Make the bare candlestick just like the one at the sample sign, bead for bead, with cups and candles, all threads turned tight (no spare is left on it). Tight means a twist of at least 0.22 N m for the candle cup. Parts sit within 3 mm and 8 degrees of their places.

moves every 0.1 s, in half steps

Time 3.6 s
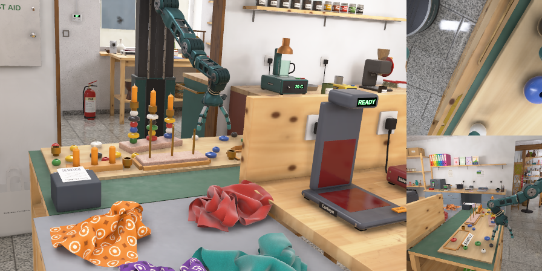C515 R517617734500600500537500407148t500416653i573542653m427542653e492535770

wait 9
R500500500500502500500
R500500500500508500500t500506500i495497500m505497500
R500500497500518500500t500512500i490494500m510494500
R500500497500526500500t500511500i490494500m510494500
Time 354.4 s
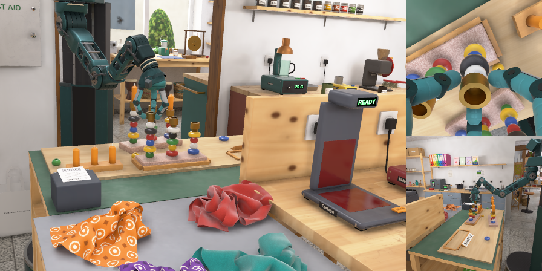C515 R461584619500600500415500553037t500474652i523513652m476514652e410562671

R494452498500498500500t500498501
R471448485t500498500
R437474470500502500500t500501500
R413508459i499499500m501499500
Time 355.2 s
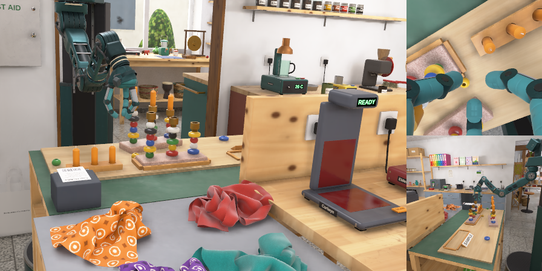C515 R436584607500600500416500555030t500477652i520512651m480512652e396565664

R413542459500504500500t500502500i498499500m502499500
R413542459500504500500t500496502i504502502m496502502
R411544457500504500500i507504503m493504503
R414546460
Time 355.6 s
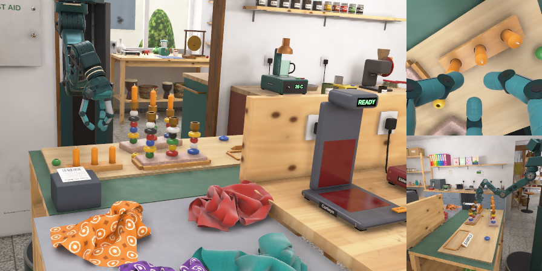C515 R418593598500600500418500557028t500477652i519511652m481511652e385569662

R419546461499504502500
R437546470
R461544482
R482532491
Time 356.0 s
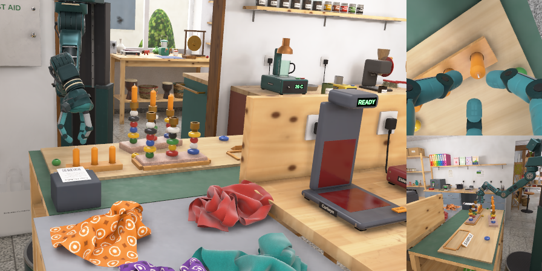C515 R404602592500600500419500558031t500476653i521512652m479512652e377570662

R494514498
R500502500
hold
hold
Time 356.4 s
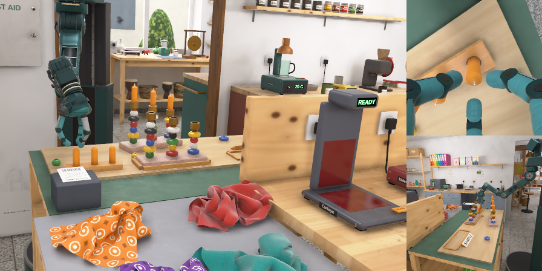C515 R404604592500600500419500559031t500476653i521512652m479512652e377571662

R500512500
R501534498
R501546498
R500542500t500501500
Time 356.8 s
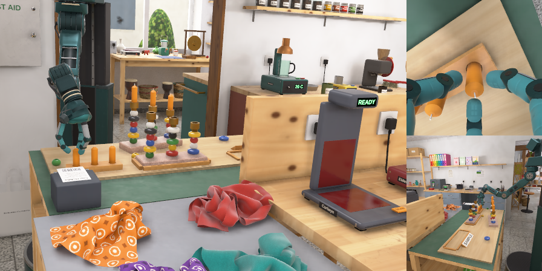C515 R404611591500600500419500559031t500476653i521512652m479512652e377572663

R500528500t500506500i496498500m504498500
R500514500
R500506500t500506500i496498500m504497500
Rt500506500i496498500m504497500
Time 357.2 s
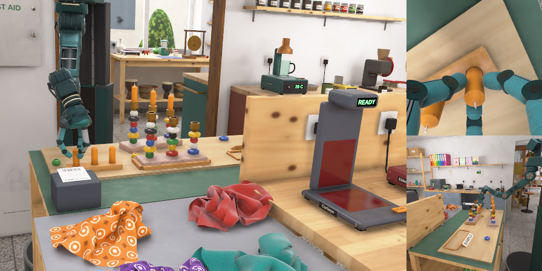C515 R404614591500600500419500558021t500483653i517510652m483510653e377573664

R500502500t500506500i496498500m504497500
Rt500501500i496498500m501500500
Rt500504498i495497498m506497497
Rt500509495i489494494m512493493
